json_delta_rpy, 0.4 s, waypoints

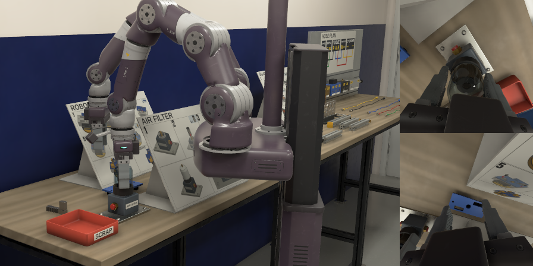R 470 -174 156, -1 -1 -100, 4 -100 1, 54. L 353 26 101, -2 0 -100, -27 96 1, 62. Base. Camera 11 1606 595, 8 -97 -21, -100 -9 3

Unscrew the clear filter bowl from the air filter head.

{"right": {"position": {"x": 0.0, "y": 0.1, "z": 0.0}}, "left": {"position": {"x": 0.2, "y": 0.6, "z": 0.3}, "rotation": {"roll": -0.2, "pitch": -0.3, "yaw": -14.2}, "grip": 0.53}}
